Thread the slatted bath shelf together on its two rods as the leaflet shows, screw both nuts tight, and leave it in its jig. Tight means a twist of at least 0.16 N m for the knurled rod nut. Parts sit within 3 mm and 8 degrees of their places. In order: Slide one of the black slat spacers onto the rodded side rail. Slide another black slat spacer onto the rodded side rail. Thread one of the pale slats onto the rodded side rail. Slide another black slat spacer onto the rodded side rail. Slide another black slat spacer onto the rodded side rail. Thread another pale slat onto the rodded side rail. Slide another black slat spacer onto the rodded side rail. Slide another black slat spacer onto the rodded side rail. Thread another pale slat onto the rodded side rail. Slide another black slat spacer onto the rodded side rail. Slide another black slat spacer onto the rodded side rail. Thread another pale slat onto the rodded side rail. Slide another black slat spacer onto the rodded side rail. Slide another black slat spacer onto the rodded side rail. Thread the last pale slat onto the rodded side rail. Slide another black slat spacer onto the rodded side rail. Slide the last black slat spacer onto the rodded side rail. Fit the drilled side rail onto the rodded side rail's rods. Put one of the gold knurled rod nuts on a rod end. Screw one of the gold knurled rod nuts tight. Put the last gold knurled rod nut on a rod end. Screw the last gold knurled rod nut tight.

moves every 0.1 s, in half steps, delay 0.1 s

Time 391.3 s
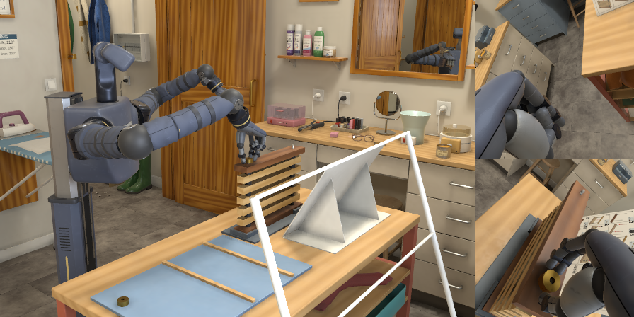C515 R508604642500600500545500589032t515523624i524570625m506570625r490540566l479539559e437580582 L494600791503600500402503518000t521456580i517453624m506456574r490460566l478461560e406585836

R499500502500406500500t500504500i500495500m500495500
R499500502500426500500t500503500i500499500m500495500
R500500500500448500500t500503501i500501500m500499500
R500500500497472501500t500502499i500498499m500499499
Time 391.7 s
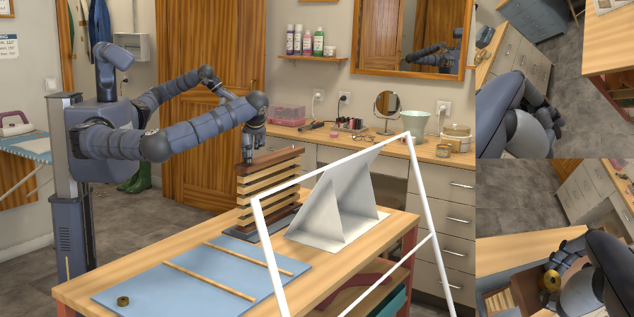C515 R508604642500600501485499599023t515527624i524566626m506565626r490540566l479539559e447581593 L494600791503600499402503518000t521456580i517453624m506456574r490460566l478461560e406584836

R498500499497496501500t501508498i499495499m500496498r500500498l500500498
R498498499500520500500t501509497i499494499r500500497
R498498499500542500500l501500497
R498498499500568500500t501510498i499495499m500495499r500500497
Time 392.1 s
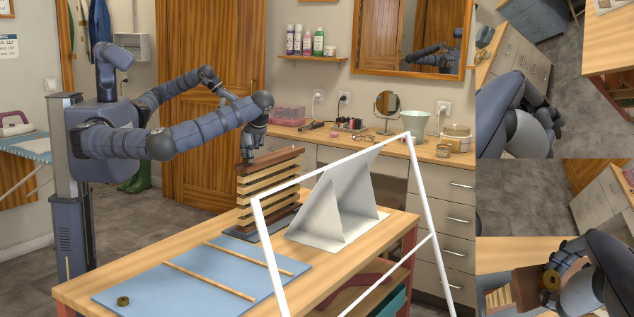C515 R508604642500600500487500599022t515528624i524565625m506565625r490540564l479539558e445581590 L494600791503600499402503518000t521456580i517453624m506456574r490460566l478461560e406584836

R498500499500586500500r500500497l501500498e445496440
R498500499501598498500t502511498i499494499m499494498l500500498 Le500500500
R498498499501604498500t502513496i499493498m499493497r499500497l500500498e440478451
R500498500500604500500l500500498
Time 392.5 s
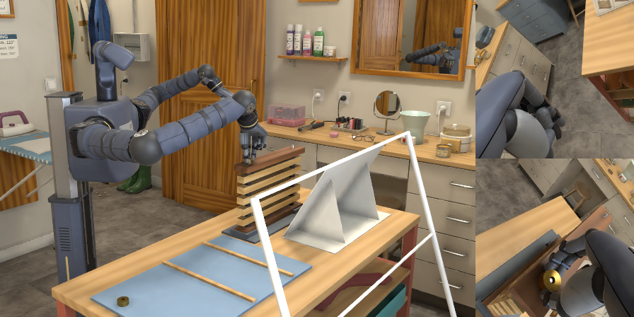C515 R508605642500600500549500587021t514529624i524565626m506564626r491540561l479540555e434579579 L494600791503600499402503518000t521456580i517453624m506456574r490460566l478461560e406584836

R500498500500604500500r500500497l500501498
R499498502501602498500r500501497l500501498
R499498502501602498500l500501498e504458514
R499498502500604500500
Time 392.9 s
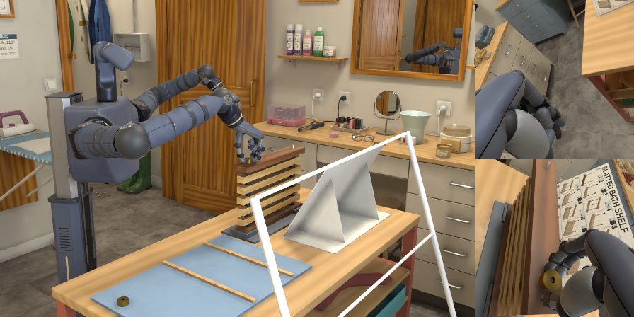C515 R508605642500600500598500521020t514529624i524564625m506564625r490541557l479541552e431572578 L494600791503600500402503518000t521456580i517453624m506456574r490460566l478461560e406584836

R501498503500610500500
R501498503500616500500t503513497r500502499l500501499e552454565
R502498501500618500500
R501500503499614502500e557456589
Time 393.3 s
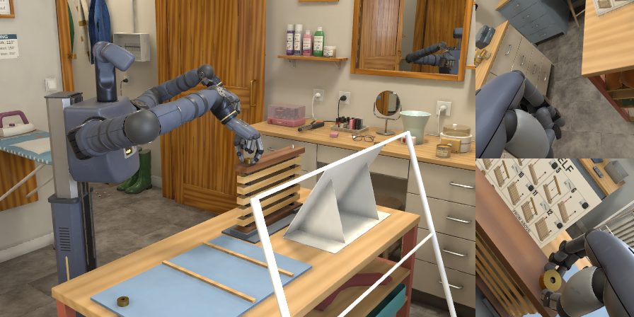C515 R508605642500600501588500452020t514528624i524564625m506564625r490542556l478541551e440563590 L494600791503600500402503518000t521456580i517453624m506456574r490460566l478461560e406584836

R501500503499606502500e542442594
R501498503499592502500t502508498i499496499m500496499e527434590
R499498502499572502500t501501500i500499500m500499500e514444575
R500498500499548502500t500499500i500501500m500501500e507460555
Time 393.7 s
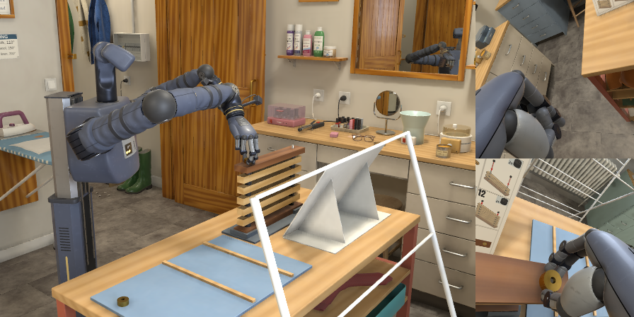C515 R508605642501600500534500406021t513528624i524564625m506564625r490543556l478542551e446552607 L494600791503600500402503518000t521456580i517453624m506456574r490460566l478461560e406584836

R500498500499524502500t501497500i500503500m500502500
Rt501497500i500504500m500503500
Rt500496500i500504500m500504500
Rt500497500i500503500r500500501l500500501
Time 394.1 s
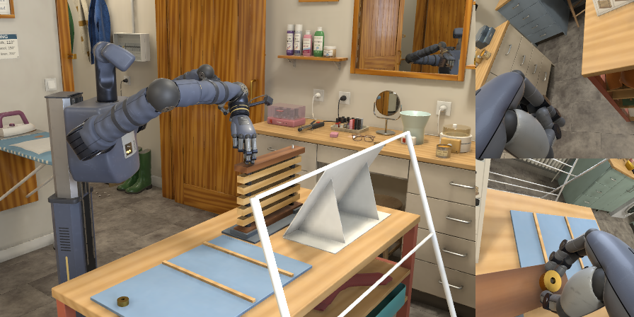C515 R508604642500600499519499402027t514525624i524567625m506567626r490543556l478542551e447549611 L494600791503600499402503518000t521456580i517453624m506456574r490460566l478461560e406584836

Ri500502500m500503500r500499502l500499501
Rt501499500r500498506l501498505
R499502502i500501500r500499504l500499503
Rr500499503l501499506
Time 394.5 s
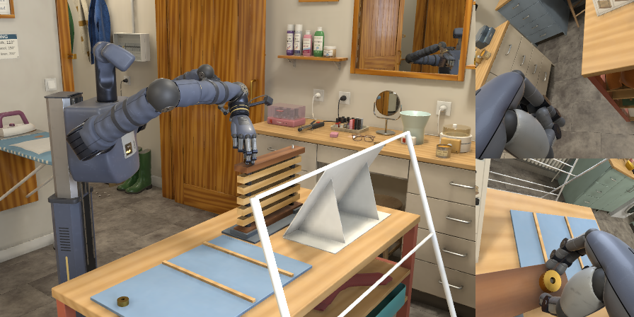C515 R508604642500600499519499402032t514523624i524570625m506570626r490541560l478540554e447549611 L494600791503600499402503518000t521456580i517453624m506456574r490460566l478461560e406584836

Rm501500500r500500502
R500500500l501499504
Rr500500502l500500502
R500500500500498500500r500500502l500500501
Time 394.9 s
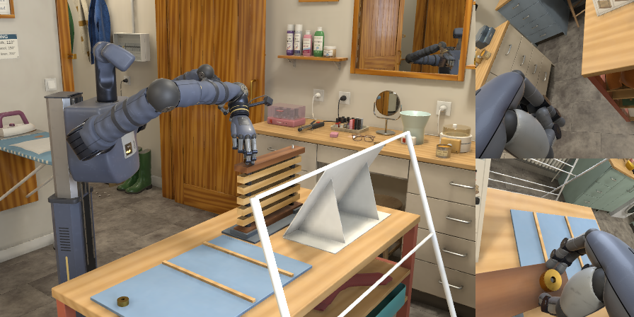C515 R508605643500600499519499402033t514523624i524570625m507571626r490541563l479539559e447550611 L494600791503600499402503518000t521456580i517453624m506456574r490460566l478461560e406584836

R500500500500484500500l500500501e487484495
R500498500500466500500r500500502e475476483
R499498497500442500500
R499500497502420501500
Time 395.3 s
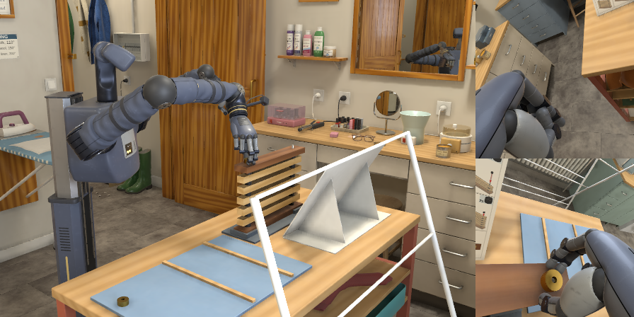C515 R508605643500600499542499409033t514523624i524570625m507571626r490541565l479539560e443547607 L494600791503600499402503518000t521456580i517453624m506456574r490460566l478461560e406584836

R499500497502402501500
R499498497501390498500
R498500499501384498500e444542409
R498500499500384500500
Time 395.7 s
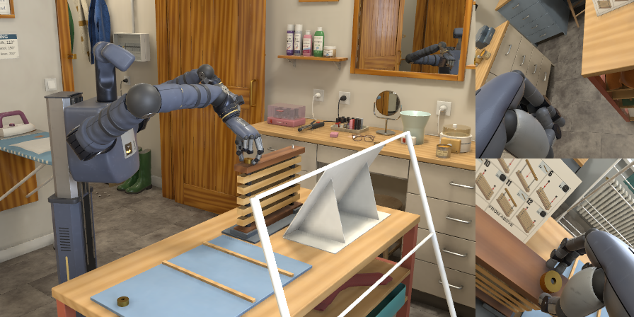C515 R508605642499600500594500465033t514523624i524570625m507571626r490541565l479539560e433553589 L494600791503600499402503518000t521456580i517453624m506456574r490460566l478461560e406584836

R498498499501390498500
R501500498501400498500e473550452
R502500497503406499500
R503500499502406501500e508560482
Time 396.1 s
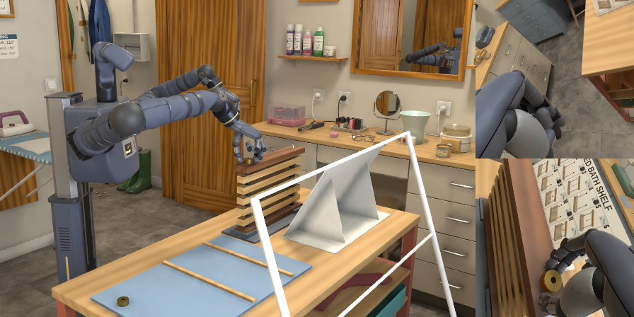C515 R508604642500600499592500539033t514523624i524570625m507571626r490541565l479539560e427563579 L494600791503600499402503518000t521456580i517453624m506456574r490460566l478461560e406584836

R503500499500406500500e531584495
R503502499500400500500e550592513
R501502498502394501500t501501500i500498500m500498500
R501502498502394501500t501504500i500495500m500494500
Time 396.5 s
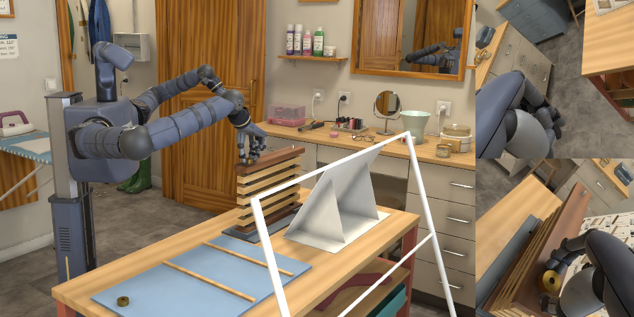C515 R508605642500600500543500590032t515523624i524570625m507570626r490541565l479539560e436579581 L494600791503600500402503518000t521456580i517453624m506456574r490460566l478461560e405583836

R500500500500400500500
R498500503500418500500t500504500i500495500m500494500
R499500502500438500500t500503500i500499500m500499499
R500500500498464499500t499500500i500499500m500499499
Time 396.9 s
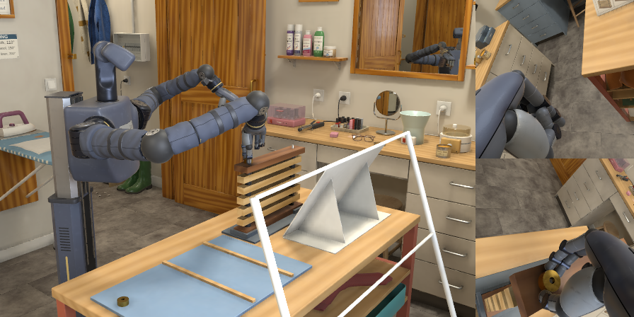C515 R508605642500600501480499598023t515527624i524566626m507565625r490541565l479539560e447581592 L494600791503600499402503518000t521456580i517453624m506456574r490460566l478461560e405583836

Rt500505499i499497499m500497499l500500499
R498500499497512501500t500510497i499494498m499494498r500500497l500500497
R498500499499532502500t501513497i499493498m499493498l501500497e480496475
R499500497500558500500
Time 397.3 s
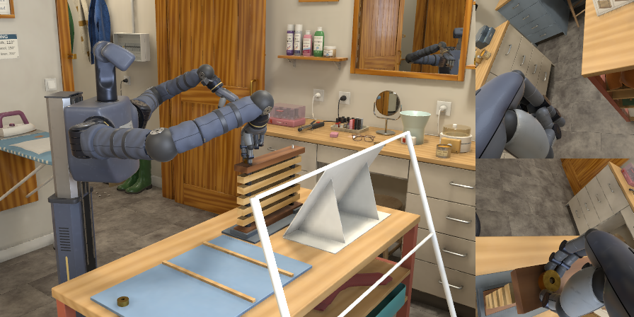C515 R508605642500600500488500599021t514528624i524564625m506563625r491541563l479539557e446581591 L494600791503600499402503518000t521456580i517453624m506456574r490460566l478461560e405583836

R499498497500580500500t502513497m500493498r499500497l501501498
R498498499501594498500i499493499l500500498e439490441
R498500499501602498500i499493498r500500497l500500498
R498500499501604498500r500501497l500500498
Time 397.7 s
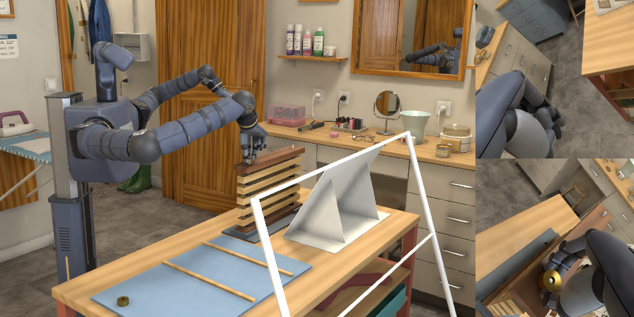C515 R508605642500600499551501586020t515529624i524564625m506563625r490540560l479540555e435579580 L494600791503600500402503518000t521456580i517453624m506456574r490460566l478461560e406584836

R499500502500602500500
R499500502500598500500r500501497l500501498e479460492
R499500502501600498500
R499500502501602498500
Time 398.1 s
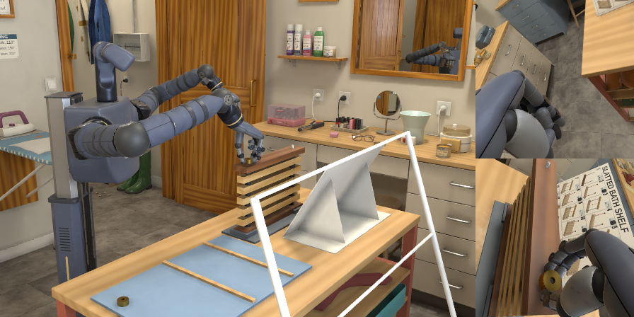C515 R508605642500600500595500530020t514528624i524564625m506563625r490541557l478541553e430572578 L494600791503600499402503518000t521456580i517453624m506456574r490460566l478461560e406584836

R499500502500608500500t503513497r500501499l500501498
R501500503499614502500e546450559
R501500503499616502500
R501500503497616501500
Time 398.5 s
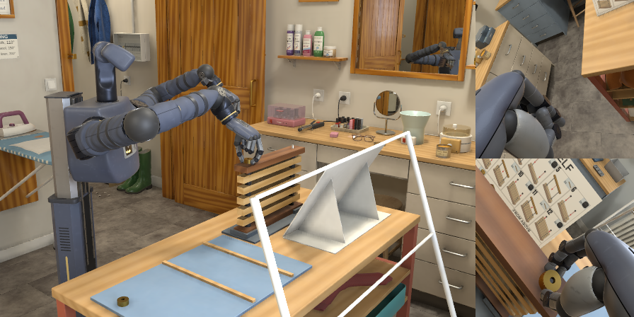C515 R508605642500600501587501452020t514528624i524564625m506563625r490542556l478541551e438563588 L494600791503600500402503518000t521456580i517453624m506456574r490460566l478461560e406584836

R500500504497610501500e551452592
R500500504497600501500t503511497i499495499r499501499e532432595
R501500503497582501500t501504499i499498500m500497499r500501500e520436586
R501498503499562502500t500499500i500501500m500501500r500499500e511452569
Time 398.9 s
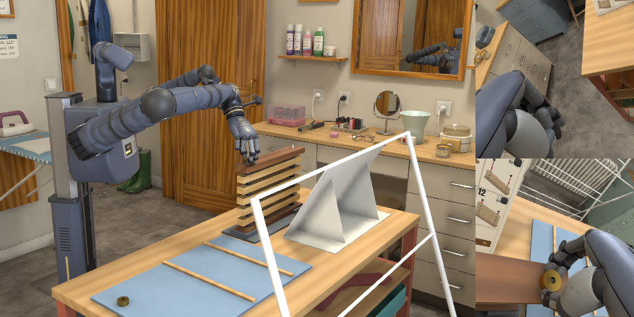C515 R508605642500600500529500404021t514528624i524564625m506564625r490543556l478542551e446552606 L494600791503600500402503518000t521456580i517453624m506456574r490460566l478461560e406584836

R501498503500536500500t500498500i500502500m500502500r500499500
R502500501t501497500i500503500m500502500
Rt501496500i500503500m500503500
Ri500504500m500505499r500499502l500499503
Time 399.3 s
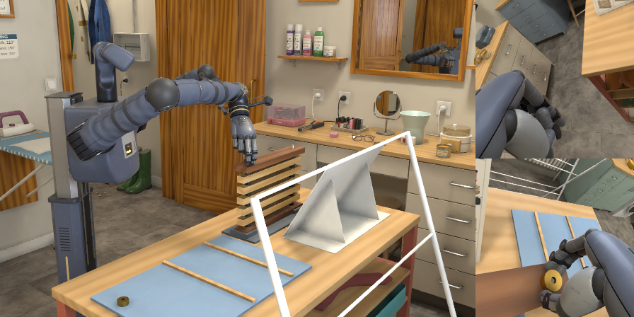C515 R508605642501600500519500402027t515525624i524568625m506567626r490542556l478542551e446549611 L494600791503600500402503518000t521456580i517453624m506456574r490460566l478461560e406584836

Rm500506499r500499506
Rt500499500m500503500r500499505l501498506
Rl500499504
R498500499500494500500r500500502l500500503
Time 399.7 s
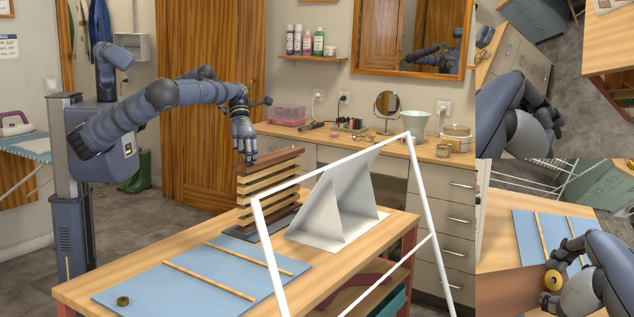C515 R508605643500600500519500402033t515523624i524570625m506572625r490541561l478539556e446549611 L494600791503600499402503518000t521456580i517453624m506456574r490460566l478461560e406584836

R498498499500478500500m500499500r500500502l500500502e489492487
R500498500500456500500r500500502
R498500499500432500500r500500502l501500502
R498500499500412500500r500500502e457504431
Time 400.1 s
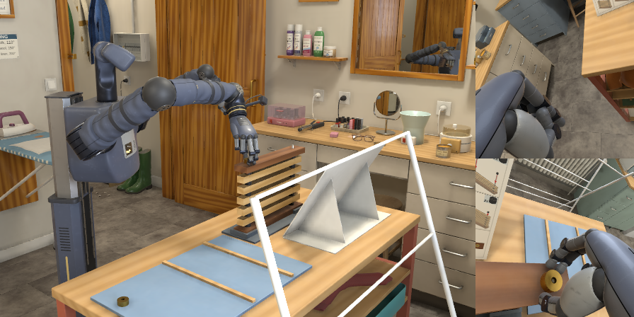C515 R508605643500600500548500412032t515523624i524570625m506571625r490541564l478539558e443548605 L494600791503600499402503518000t521456580i517453624m506456574r490460566l478461560e406584836

R499498497500396500500r500500502l501500501
R499498497500386500500
R498500499500384500500e445544412
R499500497501386498500
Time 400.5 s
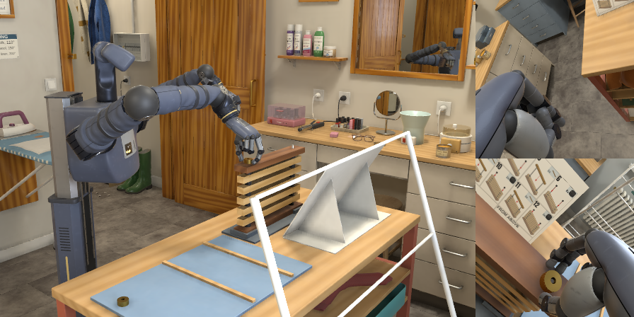C515 R508605642499600499596501473032t515523624i524570625m506571625r490541566l479539559e432554587 L494600791503600499402503518000t521456580i517453624m506456574r490460566l478461560e406584836

R501500498501394498500
R501500498503402499500
R501500498502406501500
R503500499500408500500e514564487
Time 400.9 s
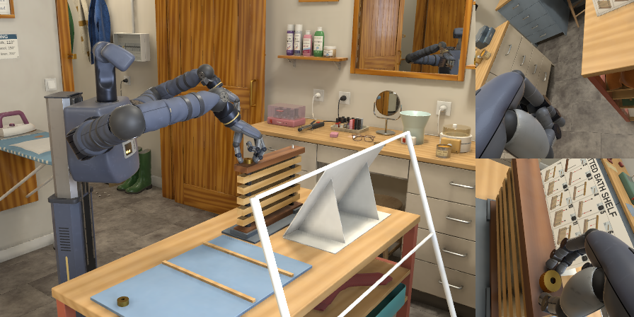C515 R508605642500600499589501545032t515523624i524570625m506571625r490541566l479539559e427565578 L494600791503600499402503518000t521456580i517453624m506456574r490460566l478461560e406584836

R502500501500406500500e537584503
R501502498502398501500e555590521
R501504498502392501500t500504500i500495500m500495500 Le500500500
R501502498500396500500
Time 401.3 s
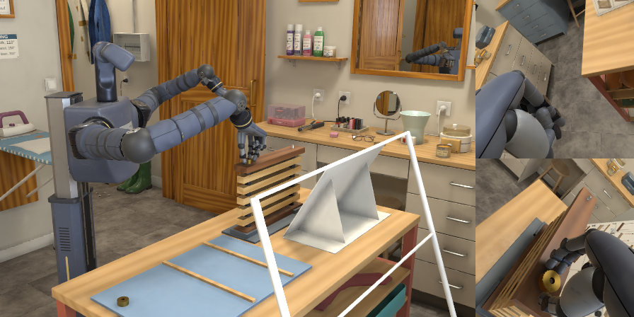C515 R508605642500600500536500593031t515524624i524570625m506570625r490541566l479539559e437581582 L494600791503600500402503518000t521456580i517453624m506456574r490460566l478461560e406583836

R499500502500406500500t500504500i500495500m500495500
R501498503500426500500t500504500i500499500m500495500
R500502500499448502500
R498500499499472502500i499497499m500499499
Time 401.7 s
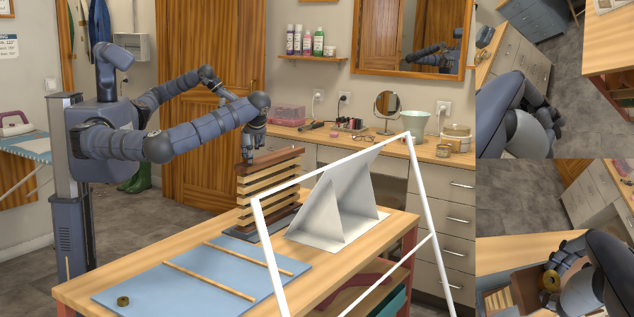C515 R508605642500600501482499598023t515527624i524566626m506564626r490541566l479539559e448582593 L494600791503600499402503518000t521456580i517453624m506456574r490460566l478461560e406584836

R498500499498496499500t501508498i499494499m500497498r500500498l500500498
R498500499498520499500t501513496i499492498m500495497r500500497
R498500499500542500500t501511497i499494499l501500497e470498464
R500500500500568500500t501509498m500495499r500500497
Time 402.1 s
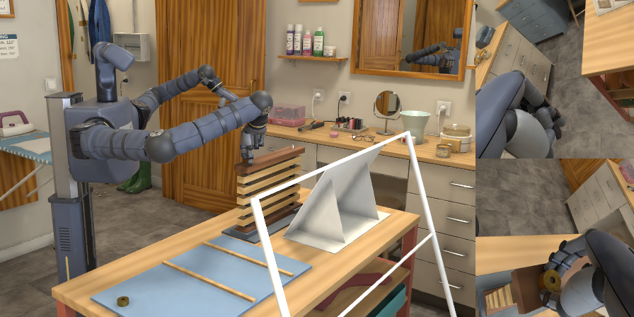C515 R508605642500600500493500600021t514528624i524565625m506564625r490541563l479540557e445582590 L494600791503600499402503518000t521456580i517453624m506456574r490460566l478461560e406584836

R500498500500586500500t502509498r500500497l501500498
R498498499500598500500t502511497i499494498l500500498
R498500499501604498500r500500497l500500498e441480450
R498500499501604498500t502513497i499493498m499494498l500500498 Le497494501
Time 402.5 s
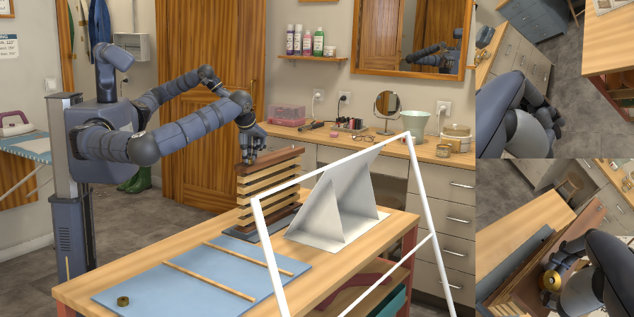C515 R508605642499600499558501582021t514528624i524564625m506564625r490540560l479540555e434580579 L494600791503600499402503518000t521456580i517453624m506456574r490460566l478461560e406584836

R497498501501602498500t502514496m499493497r500501497l500501498
R499500502500602500500l500501498
R501500503500602500500i499492498m500493497l500501498e505458515
R501500503500604500500r499501499
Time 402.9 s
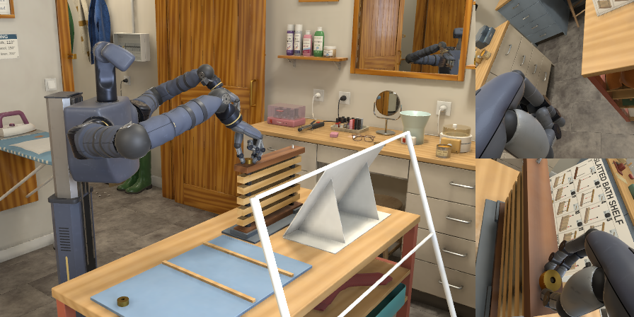C515 R508605642500600500598500521020t514529624i524564625m506564625r490541557l479541552e431573578 L494600791503600500402503518000t521456580i517453624m506456574r490460566l478461560e406584836

R499500502500610500500
R501500503500616500500e554456566
R502500501499620502500r500501499l500501499
R501500503499616502500e556448591
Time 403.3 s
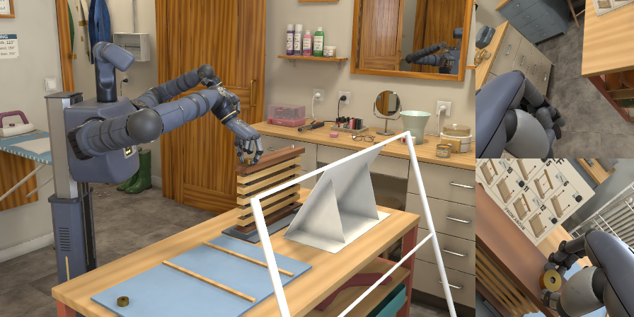C515 R508605642500600501582500442020t514529624i524564625m506564625r490542557l478541551e440564590 L494600791503600500402503518000t521456580i517453624m506456574r490460566l478461560e406584836

R501500503496606502500e540430595
R499500502496590502500t502508498i499496499m500496499e524428590
R499500502499570502500t501501500i500499500m500499500e513442577
R500498500499548502500t501499500i500501500m500501500e507462555
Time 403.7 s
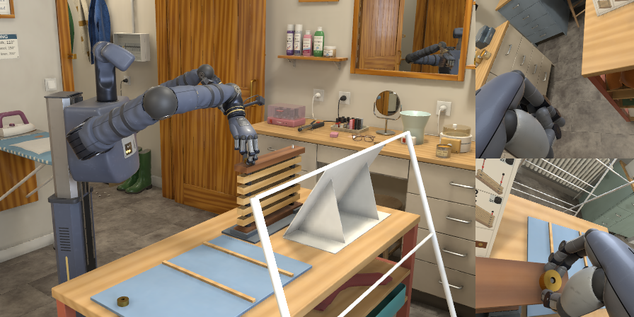C515 R508605642501600500529500404021t513528624i524564625m506564625r490543556l478542551e446551607 L494600791503600500402503518000t521456580i517453624m506456574r490460566l478461560e406584836

R500498500499524502500t501497500i500503500m500502500
Rt501497500i500504500m500503500
Rt500496500i500504500m500504500
R500500500500500500500t500498500i500504500r500499501l500499501
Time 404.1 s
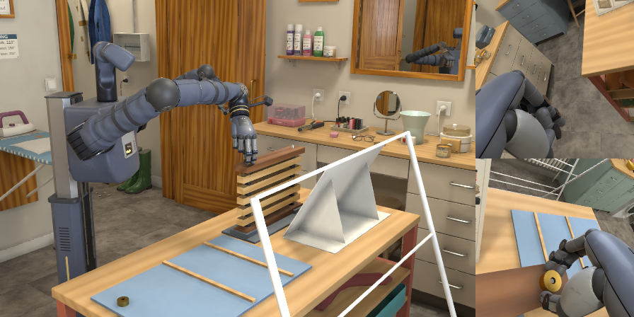C515 R508605642500600500519500402028t514525624i525568626m506568625r490543556l478542551e447549611 L494600791503600500402503518000t521456580i517453624m506456574r490460566l478461560e406584836

Rm500503500r500500503l501498503
Rt501499500r500499504l501498506
Ri499501500r500498507l500500504
R500500500500484500500i499500500r500499505l500499502e488482497
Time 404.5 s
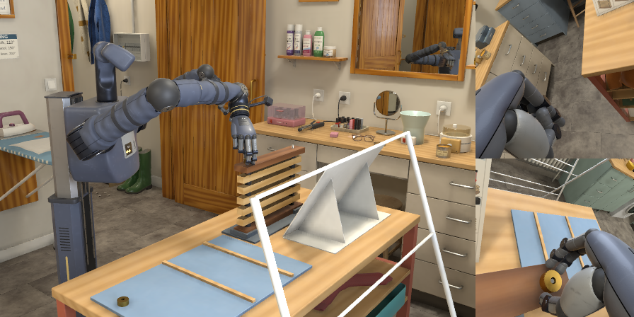C515 R508605642500600500519500402032t514523624i524571626m506571626r490541561l479540556e447549611 L494600791503600499402503518000t521456580i517453624m506456574r490460566l478461560e406584836

R498500499500464500500r500499505l500500502e476474486
R498498499500442500500r500500502
R498500499500420500500r500500502
R499500497502402501500l500500502
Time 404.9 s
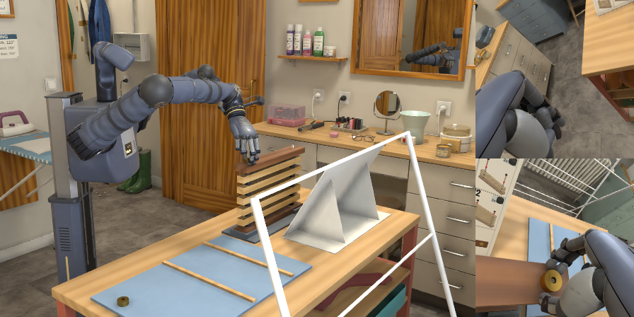C515 R508605643500600499556500417033t515523624i524571625m506571625r490540565l478540557e441547604 L494600792503600499402503518000t521456580i517453624m506456574r490460566l478461560e406584836

R499500497502392501500
R498500499501386498500
R498500499501384498500e448550419
R499500497500390500500l501499501
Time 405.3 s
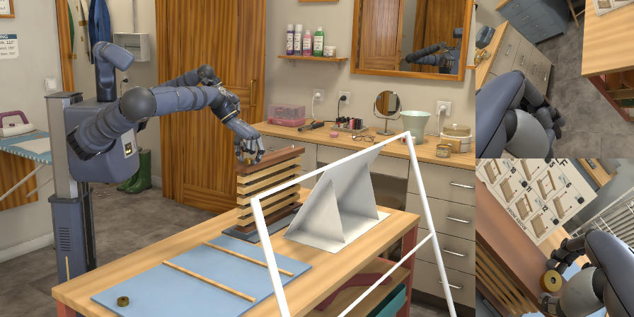C515 R508605642499600500599500484033t515523624i523571625m506571625r490540566l478540559e430555585 L494600791503600499402503518000t521456580i517453624m506456574r490460566l478461560e406584836

R501500498501400498500
R501500498503406499500
R501500498502408501500
R503500499500408500500e528570496
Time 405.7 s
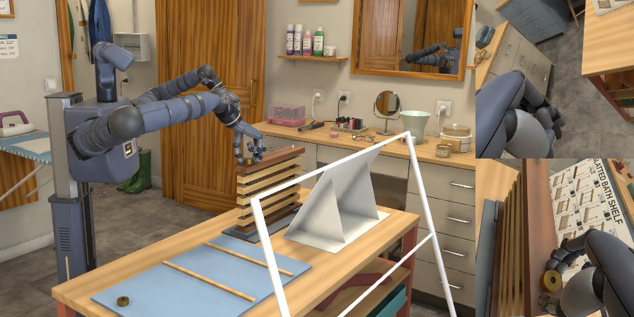C515 R508605642500600499585501553033t515523624i524571625m506571625r490540566l479539560e427566578 L494600791503600499402503518000t521456580i517453624m506456574r490460566l478461560e406584836

R503500499500402500500e548592509
R501502498502394501500t500501501i500498500m500498500
R501502498502394501500t500509501i500495500m500495500
R500500500500402500500t500505500i500495500
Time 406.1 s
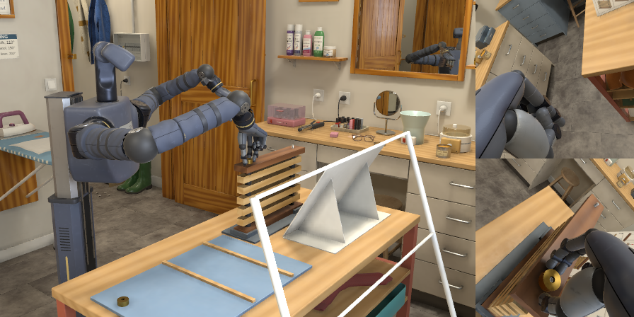C515 R508605642500600500527500596029t515524625i524569626m506569625r490540566l479539560e438580583 L494600791503600500402503518000t521456580i517453624m506456574r490460566l478461560e406584836

R499500502500418500500t500506500i500494500m500495500
R499500502500438500500t500502499i500498499m500499499
R500500500499464502500t501508498i500498499m500498499r500500499l500501499
Rt501514496i499496498m500496498r500500497l501500497
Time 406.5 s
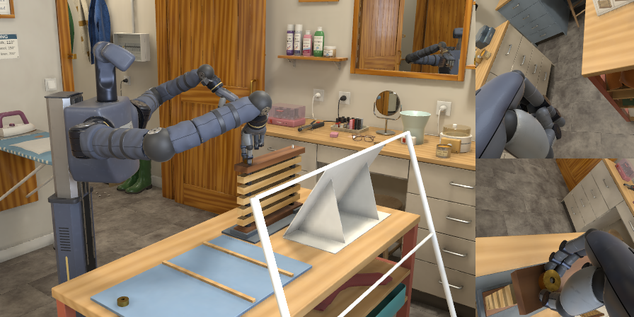C515 R508605642500600500481500598022t515528625i524566625m506566625r490540566l479539560e447581593 L494600791503600500402503518000t521456580i517453624m506456574r490460566l478461560e406584836

R500500500498510499500t500516495i499494498m500494498
R499500502498532499500r500500497l501500497
R499500502500558500500t500514496r500500497l501500497e462498455
R500500500500578500500i499494499
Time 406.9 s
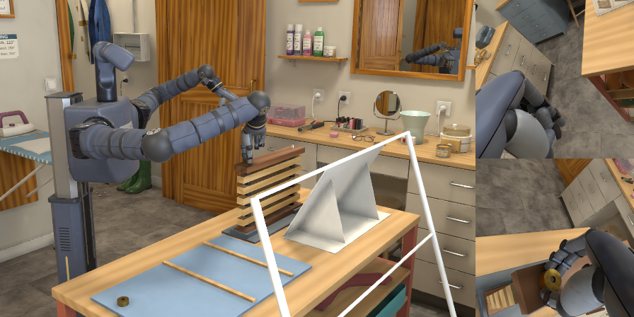C515 R508605642500600499503501600020t514530624i524565625m506565625r490540562l479539556e443581588 L494600791503600499402503518000t521456580i517453624m506456574r490460566l478461560e406584836

R500500500501594498500r500500497l500500498
R500498500501602498500e442480452
R500500500503602499500t502514496r500501497l500500498
R502500501502600501500
